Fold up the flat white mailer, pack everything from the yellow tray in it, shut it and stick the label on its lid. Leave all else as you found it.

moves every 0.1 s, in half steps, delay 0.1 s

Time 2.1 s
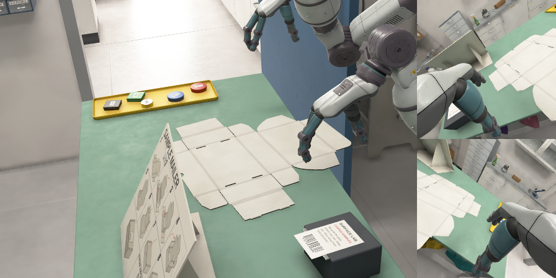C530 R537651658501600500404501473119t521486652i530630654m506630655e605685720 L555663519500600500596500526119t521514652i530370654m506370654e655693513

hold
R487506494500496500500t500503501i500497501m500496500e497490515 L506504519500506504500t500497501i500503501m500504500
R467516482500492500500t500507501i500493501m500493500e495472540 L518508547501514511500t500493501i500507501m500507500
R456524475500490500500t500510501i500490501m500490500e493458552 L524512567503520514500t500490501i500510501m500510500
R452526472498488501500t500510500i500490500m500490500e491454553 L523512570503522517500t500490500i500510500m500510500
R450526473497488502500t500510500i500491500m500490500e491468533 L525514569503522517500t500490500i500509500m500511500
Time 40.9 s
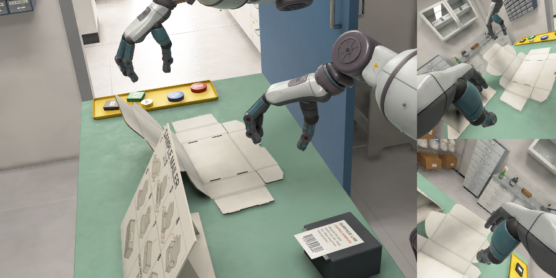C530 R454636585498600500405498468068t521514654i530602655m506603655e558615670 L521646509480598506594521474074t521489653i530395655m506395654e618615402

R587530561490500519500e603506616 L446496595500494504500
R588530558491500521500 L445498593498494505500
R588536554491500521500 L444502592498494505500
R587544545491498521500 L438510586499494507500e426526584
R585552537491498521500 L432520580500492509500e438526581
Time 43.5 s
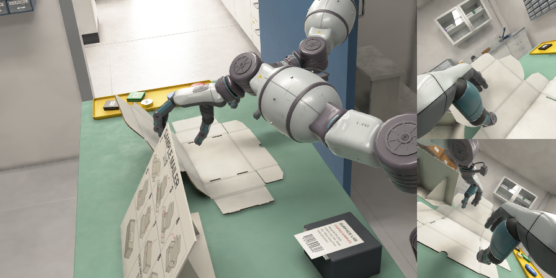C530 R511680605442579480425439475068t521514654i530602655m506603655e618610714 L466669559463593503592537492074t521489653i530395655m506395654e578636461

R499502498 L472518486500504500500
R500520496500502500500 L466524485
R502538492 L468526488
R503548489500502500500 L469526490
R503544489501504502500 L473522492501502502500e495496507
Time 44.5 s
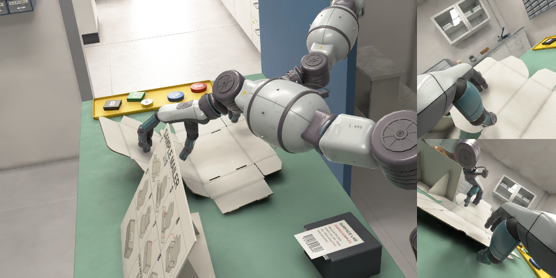C530 R509690602441579481425438476068t521514654i530602655m506603655e618623709 L455677556463593504592538489074t521489653i530395655m506395654e577635463

R458500487e475516484 L503500501
R474498491e488512491 L516488505
L534472511
L542466513
L542468513499502498500
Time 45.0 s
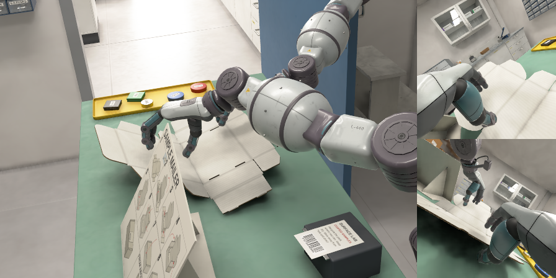C530 R502690600441579482425438476068t521514654i530602655m506603655e615626707 L460674557462593504592538489074t521489653i530395655m506395654e578636461

R500500500 L533484509497514495500
L521496504493528492500e494464465
L517500502492536491500
L517502502493536488500
L520504503493536488500
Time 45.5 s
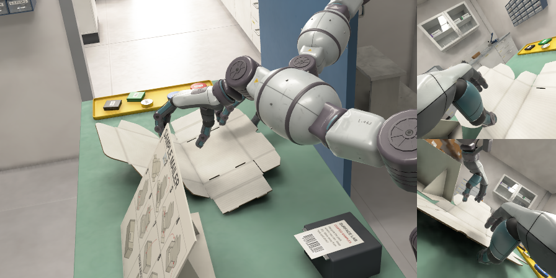C530 R502690600441579482425438476068t521514654i530602655m506603655e615626707 L468671559468595506589532469074t521489653i530395655m506395654e577628453

L518500504494536490500
L517500502496536489500
L517500502495536487500e480438481
L517500502493536488500e479436487
L518500504494538490500
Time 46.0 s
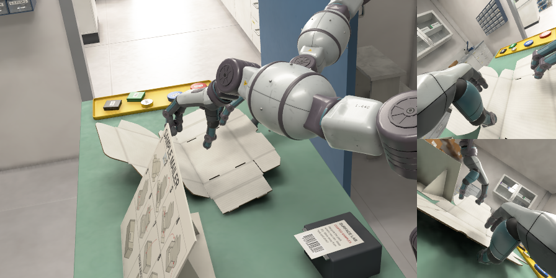C530 R502690600441579482425438476068t521514654i530602655m506603655e615626707 L474671560480598508576521439074t521489653i530395655m506395654e572613447

L518504504494538490500
L518504504493536488500
L516504505493536488500
L517508506493536488500
L517512506494536490500
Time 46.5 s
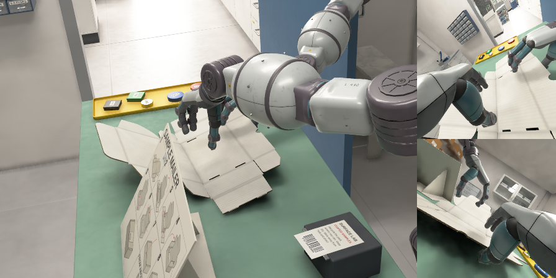C530 R502690600441579482425438476068t521514654i530602655m506603655e615626707 L479673561491599506553510416074t521489653i530395655m506395654e569606450

L517520506494534490500
L513548502495526491500
L508572502496518493500e497534531
L505570502498510497500e500532525
L500548500e503522514
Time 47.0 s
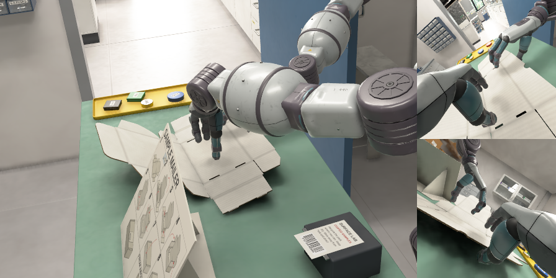C530 R503690600441579482425438476068t521514654i530602655m506603655e615626707 L484685562499600502531502405074t521489653i530395655m506395654e567613457

L500540500
L503540501
L502524499
L499508498
hold
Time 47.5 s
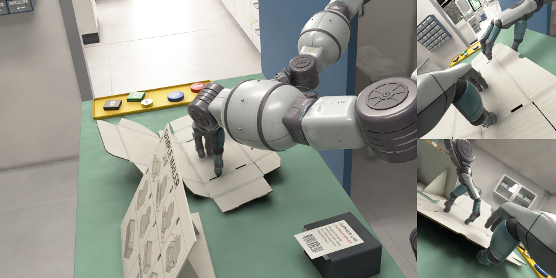C530 R502690600441578482425438476069t521513653i530602655m506603655e615626707 L484693562499600502530502405074t522489653i530395655m506395654e568616459

hold
L499504498500500500500
L499506498
L499510498t499501500
L501516497
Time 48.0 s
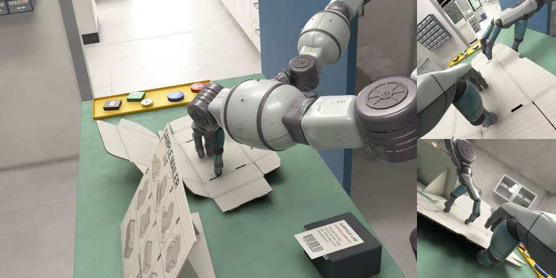C530 R503690600441578481425438476069t521513653i530602655m506603655e615626707 L483693562500600502530502405074t522489653i530394655m506395654e568617460

L501520497
L501524497
Rt501503500 L499526498
Rt501505500 L501528497t498502500i501501500
Rt501506499
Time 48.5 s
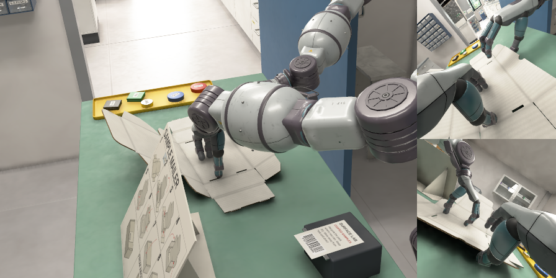C530 R503690600441578481425438476071t521511653i530602655m506603655e615626706 L484695563500600502531502405074t522489653i529395655m506395654e568618461

hold
Rt501506500
Rt500505500
L500520496
L500526496
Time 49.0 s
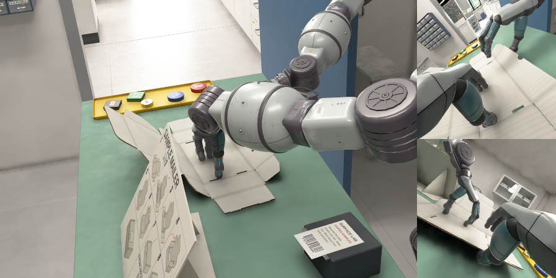C530 R503690600441578481425438476069t522513653i530602655m506603655e615626706 L484695563500600501531501405074t522490653i530395654m506395654e568618461

L500530496t497501500
L500534496m499499501
hold
Rt500505500 L502536495
L501536493
Li501499500
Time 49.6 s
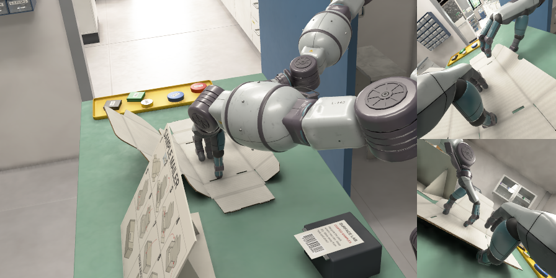C530 R503690600441578481425438476068t521514653i530602655m506603655e615626706 L484696563500600501531501405075t522490653i530395654m506395654e568618462

Rt499504500
Lt497499500
Lm500498502
R493496499501500497500 Li500499501m500497502
R488488495502498492500
R481478490505496484500
R475478489508498477500 Lt497499501i500499500
R472484491508500473500 L500538496
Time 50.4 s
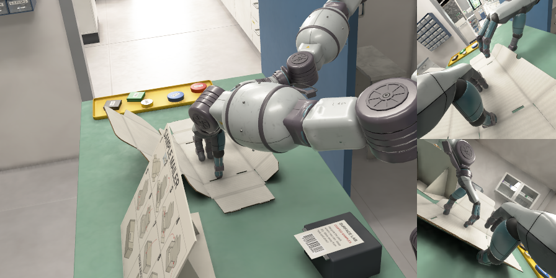C530 R501688598447583482421444474069t520513653i530602655m506603655e609622707 L484695563499600501531501405074t522490653i530395655m506395655e568618461

R470488492509500472500t502505501
R469490490509500472500
R466492489510500469500 Lm499496501
R463496487509500467500t502507500
R460498486509500467500t503508500 Li500498499
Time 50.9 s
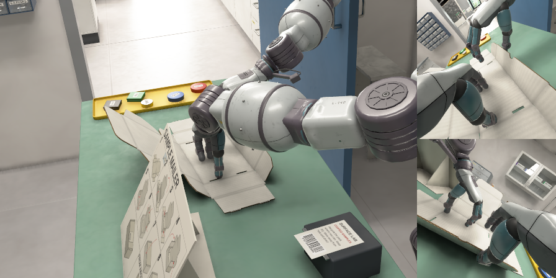C530 R496686597470595490410468470071t520511654i530602655m506603655e596617703 L484695563499600501531501405074t521490654i530395655m506395655e568618461

R459500489512500468500t503508499 Lt497499500m500496501
R461504488510500469500t503509499 L499538494
R463508487509500472500 Lt497498500i500501500m500495501
R463510487509500472500
R461514488509500472500e443502456
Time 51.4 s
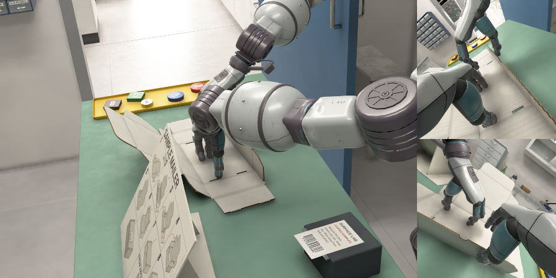C530 R489687594497600499405497468068t521514653i530602655m506603655e582617693 L484695563499600500531500405075t521489654i530394654m506395654e568618461

R455520486508500473500
R453526485509500474500
R466520489
R484508495 Lt497499499
R503498505498502508500 Lm500496501
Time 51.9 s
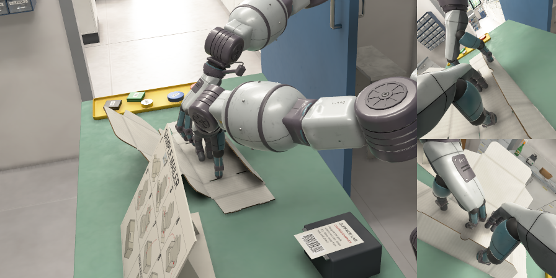C530 R482691592516599505407517468068t522514653i530602655m506603655e571618684 L484695563500600500531500405074t522489653i530394654m506394654e568618461

R514488508494502517500 Lm500496502
R519484510494502522500
R522480510492500523500t500503500 Lt496499501
R536476514490500527500 L500538496
R545468518490500531500t500501500
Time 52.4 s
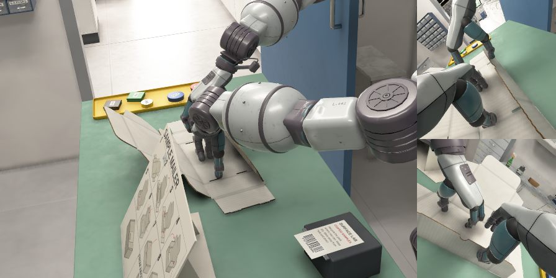C530 R487685593498600500405498468065t523517653i530602655m506603655e583615695 L484695563499600501531501405075t522490653i530394654m506394654e568618461

R534460515492500523500t499501500
R516458507495500512500t499500500
R498474501t499498500
R493496499500500500500t499496500
L500540496
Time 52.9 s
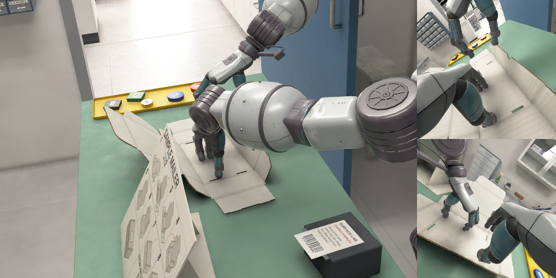C530 R493675595483598495407482469065t522517653i530602655m506603655e590611702 L484695563499600501531501405074t521489653i530394654m506395654e568618461

Rt500498500
hold
hold
R493506499
R490508499
hold
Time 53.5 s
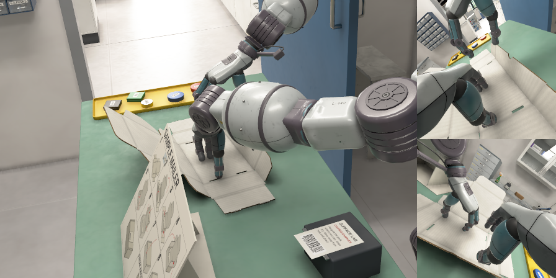C530 R493675596483598495407482469068t521514653i530602655m506603655e590611702 L484695563499600501531501405074t521489653i530394654m506395654e568618461

hold
hold
R490504524498500501500t500504500i500497500m500496500 Lm501495501
R488506548t500507500i500494500m500493500
R490508559498500504500t500510500i500491500m500490500e528462530 L500542496
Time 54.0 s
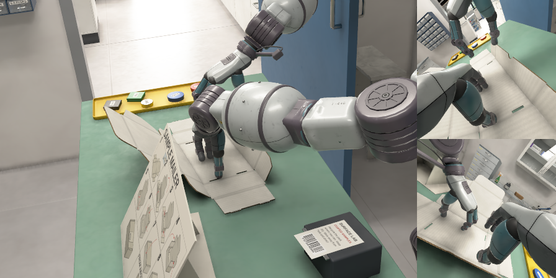C530 R492676600483598494407482469061t522517653i530599655m506599655e592609704 L484695563499600500531501405074t522489653i530394654m506394654e568618461

R490508559498498504500t500511500i500490500m500490500 Lm500495502
R489508557499498503500t500510500i500489500m500489500
R488508555499500503500t500509500i500489500m500489500
R488508555499500503500t500508500i500494500m500495500
R489508557499500503500t500503500i500495500m500496500
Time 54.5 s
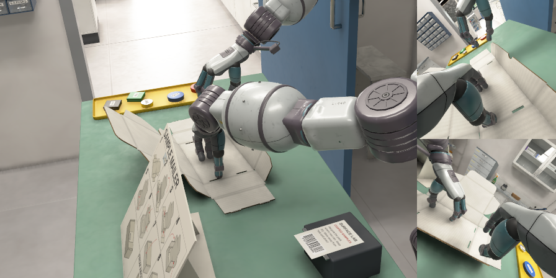C530 R490676616479597493408478469030t522532653i530583655m506583655e600600711 L484695563499600501531501405074t522489653i530394654m506395654e568618461

R489508557498500504500t500503500
R489510557t500504499i500494499m500497499
R489520550499498503500t499500500i500500499m500499500
R490532543t499500500i500501500
R491546528498500501500
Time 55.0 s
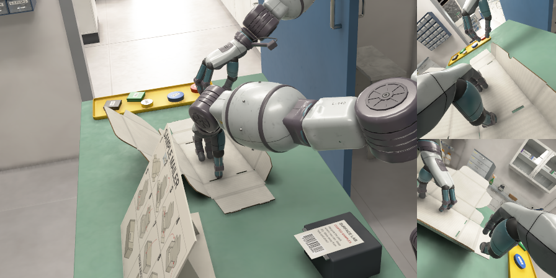C530 R489680630476597492409474468025t521535653i530580654m506581655e605594714 L484695563499600501531501405074t521489653i530394654m506395654e568618461

R491558512
R494562501
R494558497 Lt496499500
R497538483
R503518469
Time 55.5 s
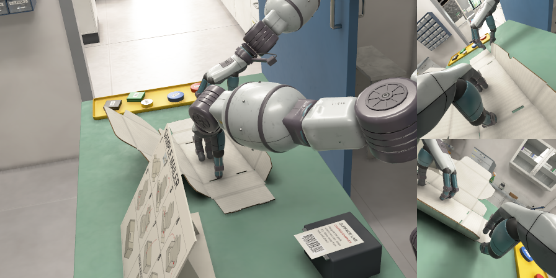C530 R489693630476597491409474468025t521535653i530580655m506581655e604601712 L484695563499600501531501405075t522490653i530394654m506395654e568618461

R505508460
R501510461 Lm499494502
R479506466e477520483
R454498471
R447490471 Lt496499500
